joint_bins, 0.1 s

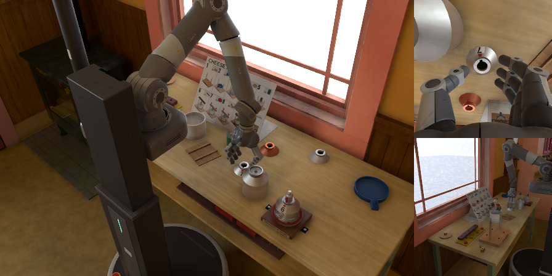R joints -7 58 -33 128 -80 -35 -15, 395 -153 60, -1 4 -100, -17 98 4, 60, tips 0 -43 176, 30 41 178, 0 41 178, -30 41 178. Torso joints 886. Base. Camera -569 -915 1219, 54 55 -64, 68 -73 -5

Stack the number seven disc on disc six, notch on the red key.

130 131 130 126 132 128 124 75 128 133 128 128 123 128 128 123 128 128 123 128 128 128 128 128
